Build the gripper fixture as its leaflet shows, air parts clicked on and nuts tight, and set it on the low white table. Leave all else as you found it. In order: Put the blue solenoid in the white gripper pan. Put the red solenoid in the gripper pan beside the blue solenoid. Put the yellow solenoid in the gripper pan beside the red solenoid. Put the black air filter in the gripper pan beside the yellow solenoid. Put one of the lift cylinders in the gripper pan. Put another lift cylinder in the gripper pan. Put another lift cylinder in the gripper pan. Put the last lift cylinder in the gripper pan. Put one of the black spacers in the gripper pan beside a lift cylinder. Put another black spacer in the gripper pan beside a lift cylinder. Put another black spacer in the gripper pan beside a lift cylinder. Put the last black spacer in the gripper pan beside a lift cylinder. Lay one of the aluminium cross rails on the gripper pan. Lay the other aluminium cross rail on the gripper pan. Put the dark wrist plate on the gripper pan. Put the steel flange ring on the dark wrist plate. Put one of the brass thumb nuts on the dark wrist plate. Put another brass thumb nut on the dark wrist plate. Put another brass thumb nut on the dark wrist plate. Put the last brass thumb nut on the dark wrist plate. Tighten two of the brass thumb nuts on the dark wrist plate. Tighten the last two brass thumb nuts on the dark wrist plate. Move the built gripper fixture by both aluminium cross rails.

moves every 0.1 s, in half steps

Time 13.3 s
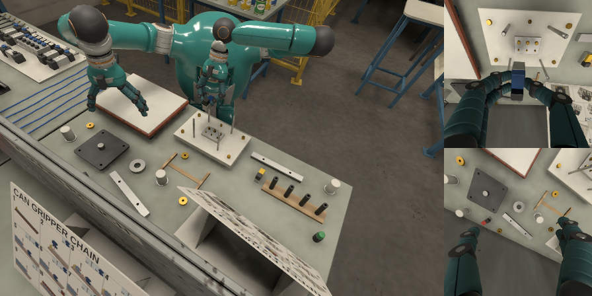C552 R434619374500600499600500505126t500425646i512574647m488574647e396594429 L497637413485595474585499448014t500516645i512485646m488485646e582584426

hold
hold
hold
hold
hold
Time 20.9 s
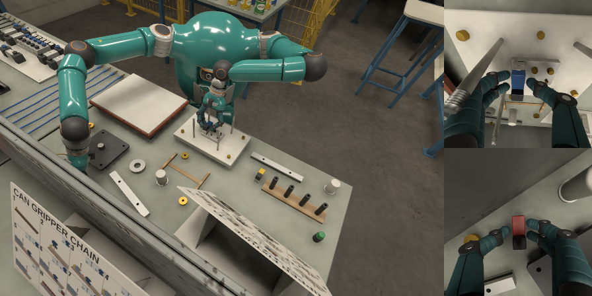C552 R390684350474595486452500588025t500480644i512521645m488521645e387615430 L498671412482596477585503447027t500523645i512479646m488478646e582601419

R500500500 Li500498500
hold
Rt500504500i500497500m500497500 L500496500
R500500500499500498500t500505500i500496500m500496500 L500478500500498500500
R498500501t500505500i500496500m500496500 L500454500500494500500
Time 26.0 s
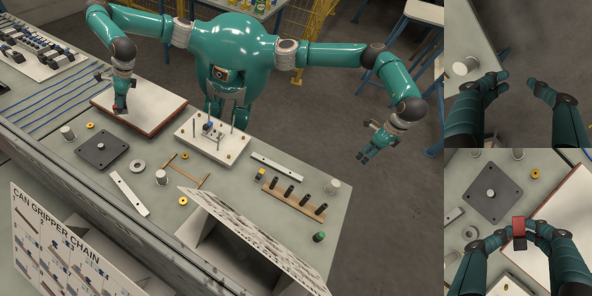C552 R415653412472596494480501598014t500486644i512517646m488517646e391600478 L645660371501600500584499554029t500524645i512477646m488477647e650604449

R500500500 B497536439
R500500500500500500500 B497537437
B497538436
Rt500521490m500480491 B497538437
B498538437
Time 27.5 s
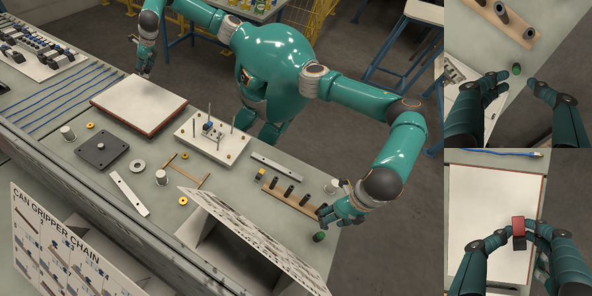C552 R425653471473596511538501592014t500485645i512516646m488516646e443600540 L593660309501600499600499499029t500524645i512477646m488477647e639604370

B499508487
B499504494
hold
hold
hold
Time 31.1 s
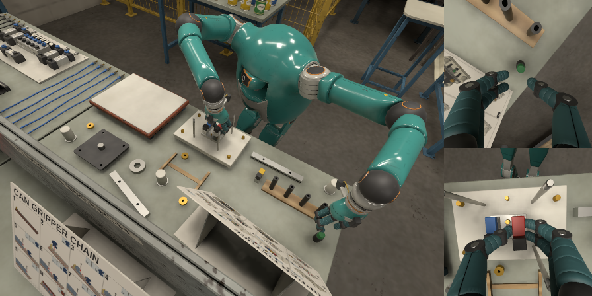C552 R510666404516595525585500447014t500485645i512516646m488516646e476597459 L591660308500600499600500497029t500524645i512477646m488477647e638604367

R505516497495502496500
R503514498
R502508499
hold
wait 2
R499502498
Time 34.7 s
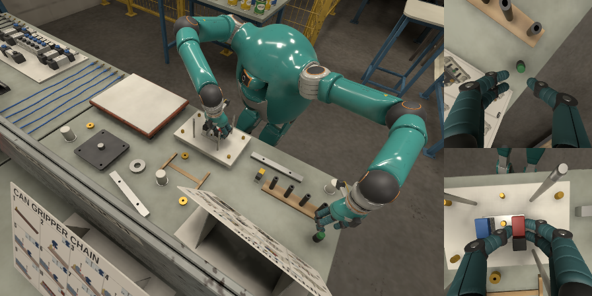C552 R510672404519596523584496447016t500484645i512517646m488517646e474600460 L591660308500600499600500497029t500524645i512477646m488477647e638604367

hold
Rt500517492i500487495m500487495
Rt500505498i500496499m500496499
Rt500499500i500501500m500501500
R500500500t500498500i500502500m500502500
Rt500497500i500503500m500503500
Rt500497500i500504500m500504500
Rt500497500i500503500m500503500
Rt500496500
hold
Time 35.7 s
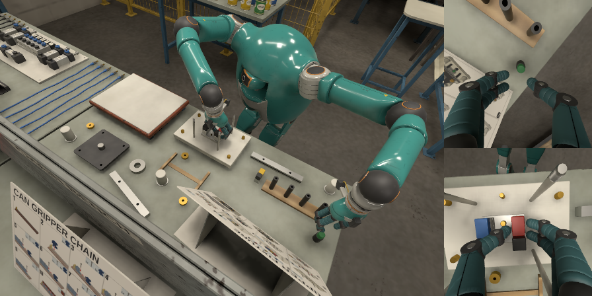C552 R510672404519596523584496447025t500479645i512521646m488521646e474600460 L591660308500600499600500497029t500524645i512477646m488477647e638604367

Rt500497500
R498496501t500497500
R498480501500494500500
R499466498500484500500t500497500
R501460497502462499500t500499501
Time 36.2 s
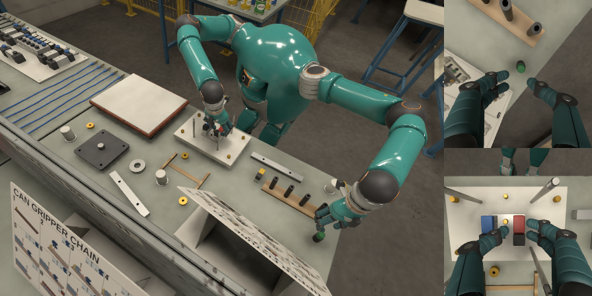C552 R510667404516596525589496455029t500476645i512522646m488522646e475598459 L591660308500600499600500497029t500524645i512477646m488477647e638604367

R503458498504438500500i500501501m500501501
R505452497504418500500
R506446494504408500500
R508444493505402502500
R515446490506400503500e556472485
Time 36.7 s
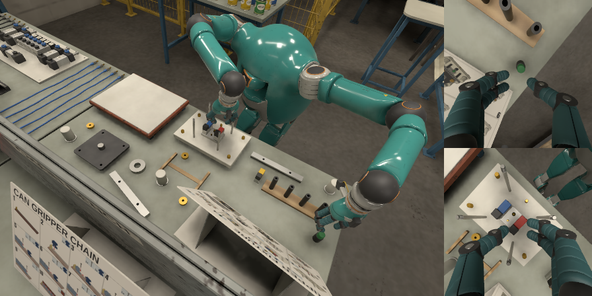C552 R511653403491594531594497535030t500476646i512523647m488523647e486595454 L591660308500600499600499497029t500524645i512477646m488477647e638604367

R524454482506402503500e565462489
R531466474505402504500e563466490
R537484468505402504500
R540498464502400503500
R540512464502400503500
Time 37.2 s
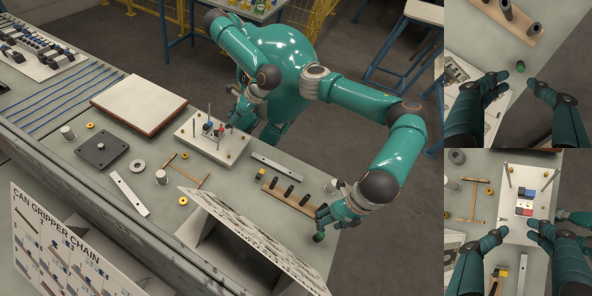C552 R520648394465593511527498596030t500476646i512523647m488523647e501588451 L591660308500600499600500497029t500524645i512477646m488477647e638604367

R538518465502400503500
R536522466500402504500
R534522467499402503500
R534522467499402503500
R534524467497402504500
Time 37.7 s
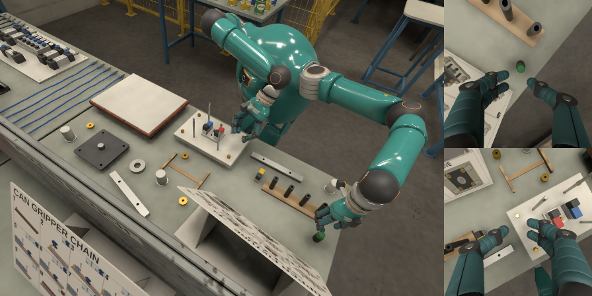C552 R530653384467591476438498578030t500476646i512523647m488523647e499589452 L591660308500600499600500497029t500524645i512477646m488477647e638604367

R534526467497400502500
R533524465497400499500
R531524465497402499500
R531524465497402499500
R530524467497404499500
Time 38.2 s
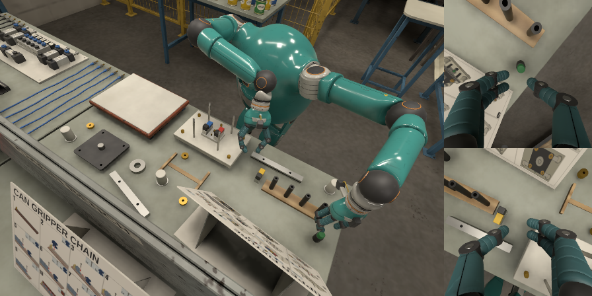C552 R540660374501589455400499497030t500476646i512523647m488523647e487598452 L591660308500600499600500497029t500524645i512477646m488477647e638604367

R530524467496408497500
R527526467498412497500
R526526469498416497500
R522524474496424497500
R518522479496434497500
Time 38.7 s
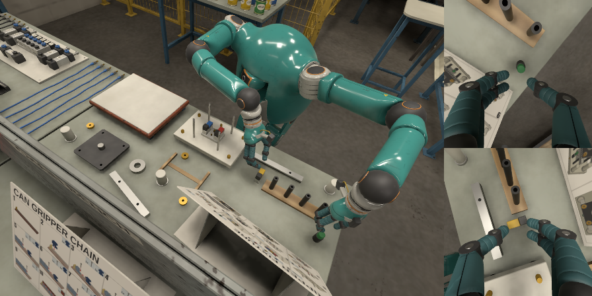C552 R548666366535588467430500428030t500476646i512523647m488523647e485615449 L591660308500600499600500497029t500524645i512477646m488477647e638604367

R512522484498450497500
R507522492499464498500
R503518496500480500500
R499514498500492500500
R500508500
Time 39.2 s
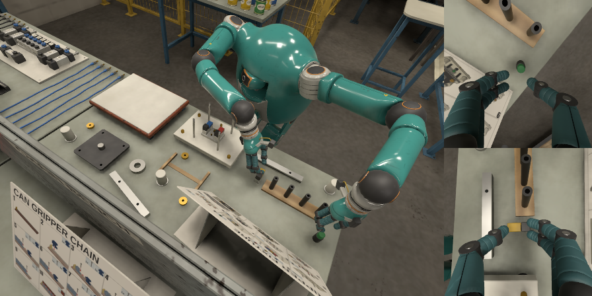C552 R549671365543587476449501414030t500476646i512523647m488523647e491623446 L591660308500600499600500497029t500524645i512477646m488477647e638604367

hold
hold
R505502497498502501500t500498500i500502500m500502500
R510506497t500490500i500510500m500510500
R508506498498500501500t500482500i500519500m500519500
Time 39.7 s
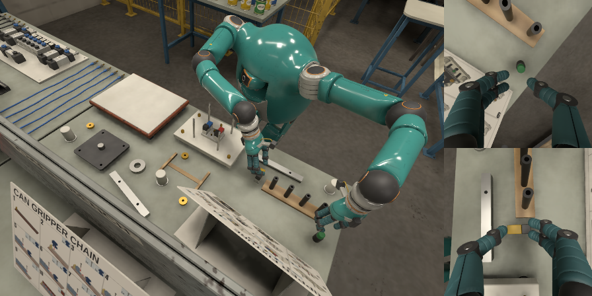C552 R550672364542587474448500414039t500471646i512527647m488527647e491623446 L591660308500600499600500497029t500524645i512477646m488477647e638604367

R503504498t500480500i500520500m500520500
hold
hold
hold
hold
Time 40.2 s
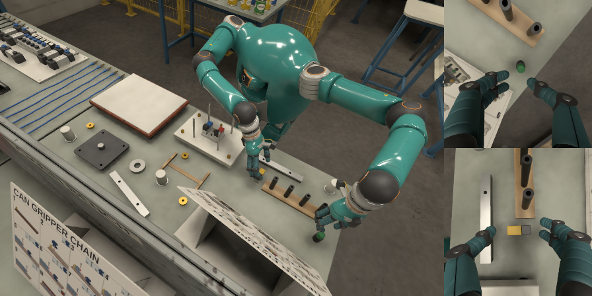C552 R551672364542587474448499414073t500454646i512544647m488544647e491623446 L591660308500600499600500497029t500524645i512477646m488477647e638604367

R500520500t500504500i500496500m500496500
R500542500502502499500
R500550500t500504500
R500544500500502500500t500504500i500496500m500496500
R500532500t500506499i500495499m500495499
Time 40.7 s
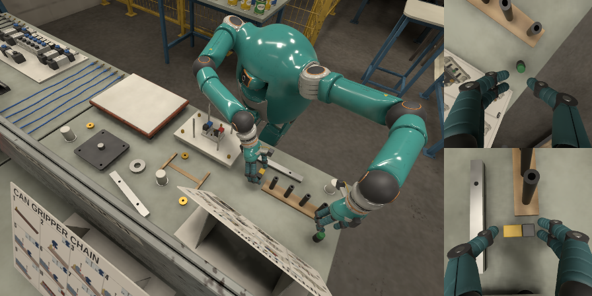C552 R551683364542587474447500415064t500459646i512540647m488540647e492629446 L591660308500600499600500497029t500524645i512477646m488477647e638604367

R500520500t500503500i500498500m500498500
Rt500507499i500494499m500494499
Rt500499500i500501500m500501500
Ri500501500m500501500
hold
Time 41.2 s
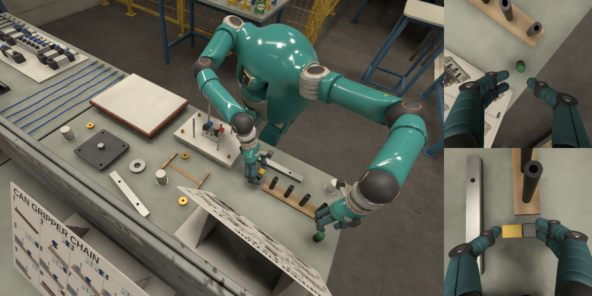C552 R551684364542587474447500415059t500462645i512537646m488537646e492630446 L591660308500600499600500497029t500524645i512477646m488477647e638604367

R498500501t500505500i500495500m500495500 L502504499t500505500i500495500m500495500
Rt500512500i500488500m500488500 L508522498t500508500i500492500m500492500
Rt500512500i500488500m500488500 L514542497
R500502500499500498500t500502500i500498500m500498500 L516548496501500502500t500505500i500495500m500495500
Rt500510497i500493498m500493498 L514540497
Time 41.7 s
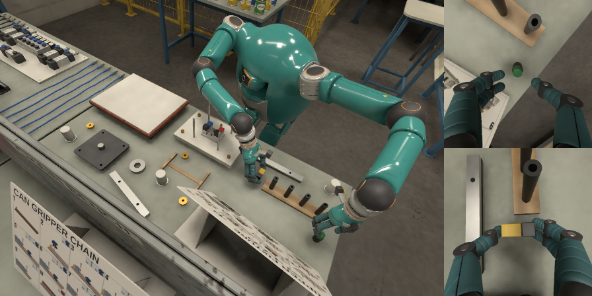C552 R550684364543586473447500415047t500467646i512531647m488531647e491630446 L594669308500600500600500497045t500531645i512470646m488470647e639605367

Rt500520493i500486496m500486496 L510526497
R500500500t500526491i500481495m500481495 L505514497500500500500
L502506499
R500498500t500526491i500479494m500479494 L500502500
R500484500
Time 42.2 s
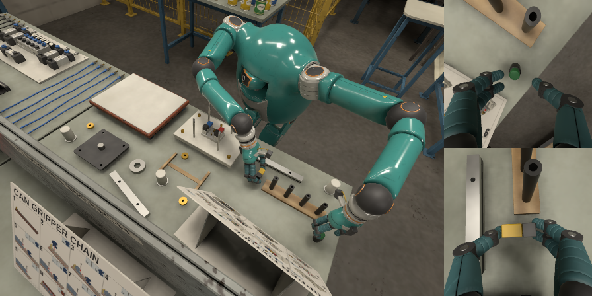C552 R550684364543586474447500415044t500470645i512531646m488531646e491631446 L595672307500600500600500497046t500532645i512469646m488469647e639605367

R498466501
R496448505
R490434510
R476420523
R462418539
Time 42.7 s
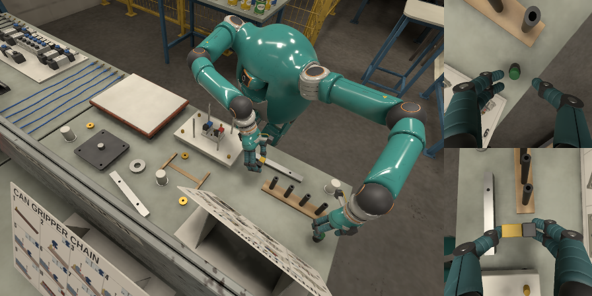C552 R546667368543586473447500415044t500470645i512531646m488531646e486622448 L595672307500600500600500497046t500532645i512469646m488469647e639605367

R442424557
R429436569
R421444576
R420452579
R418454580503500501500e428476576
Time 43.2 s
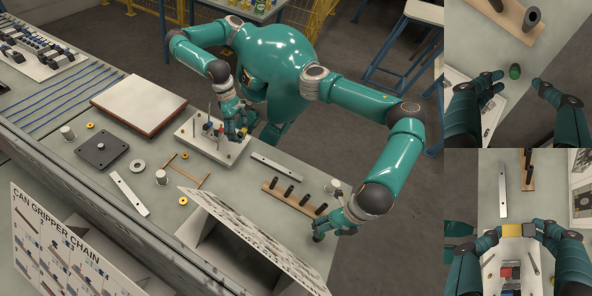C552 R526650387542586472447499415044t500470645i512531646m488531646e464614464 L595671307500600500600500497046t500532645i512469646m488469647e639605367

R417456581e434478580
R415466581e440490581
R417488578503498498500e445504583
R435528561
R459570541
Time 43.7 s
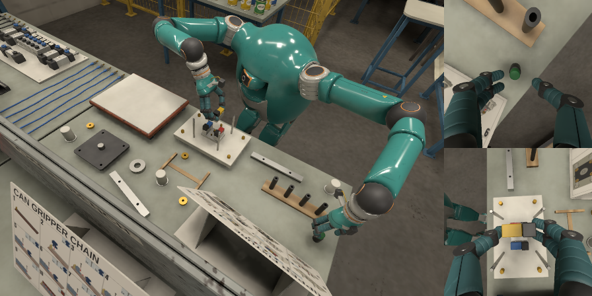C552 R506649406543586473447500415044t500470645i512531646m488531646e448613486 L595671307500600500600500497046t500532645i512469646m488469647e639605367

R479584521
R492576507
R500560500
R500546500
R500530500
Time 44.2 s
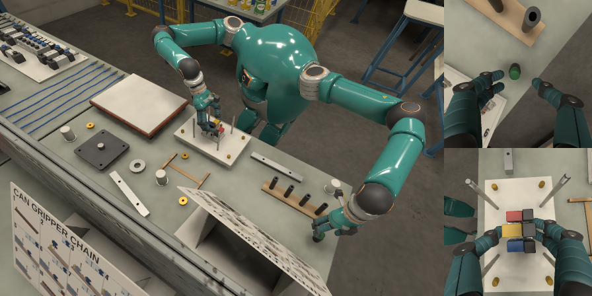C552 R504667408543587474447500415044t500470645i512531646m488531646e446624490 L595671307500600500600500497046t500532645i512469646m488469647e639605367

R500516500
hold
hold
hold
R499502498
R498506497498498501500
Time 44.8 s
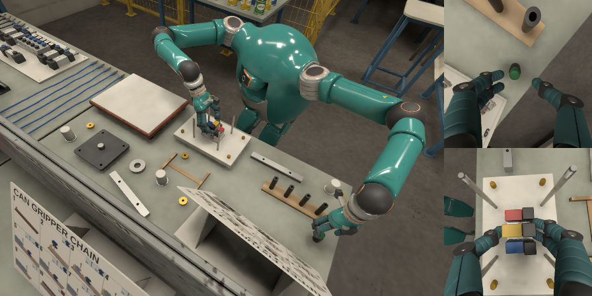C552 R504668408543587474447500415044t500470645i512531646m488530646e446625490 L595671307500600500600500497046t500532645i512469646m488469647e639605367

R498508497
R497506499500500500500
hold
hold
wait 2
R500502500500502500500
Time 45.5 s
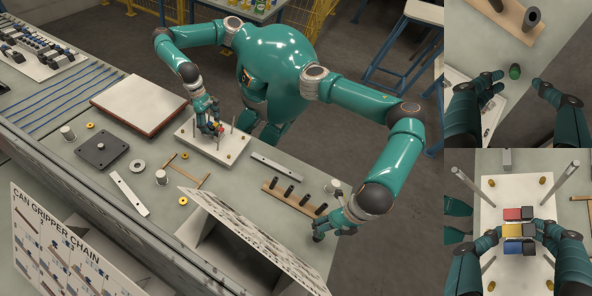C552 R503669407542587474448500415044t500470645i512531646m488530646e445626490 L595671307500600500600500497046t500532645i512469646m488469647e639605367

R498504501
R498508501
R500510500
R502512499
R500512500
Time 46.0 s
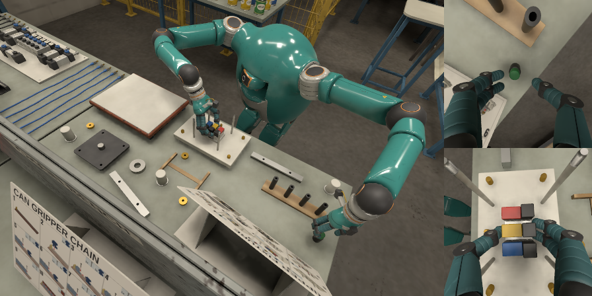C552 R503672407542587473447500415044t500470645i512531646m488530646e445627490 L595671307500600500600500497046t500532645i512469646m488469647e639605367

R500512500
R498512501
R498516501
R500522500
R498526501
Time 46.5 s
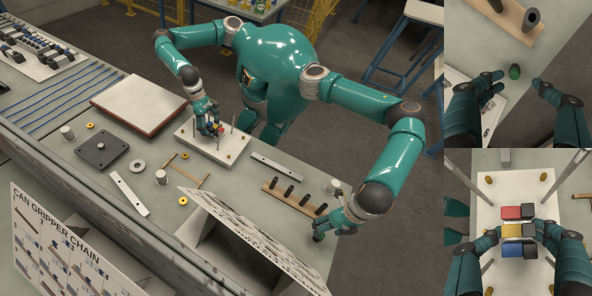C552 R503673407543586472447499415044t500469645i512530646m488530646e445628490 L595671307500600500600500497046t500532645i512469646m488469647e639605367

R500528500
R500532500
R499500498502500499500
R500500500503500501500
R500502500
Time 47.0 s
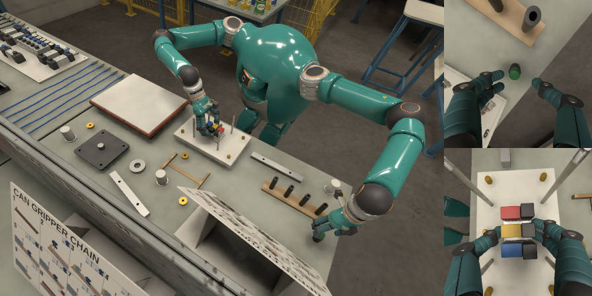C552 R503673407542586473447499415044t500469645i512530646m488530646e445628490 L595672307500600500600500497046t500532645i512469646m488469647e639605367

hold
hold
hold
R500498500502500499500
R500494500
R500492500
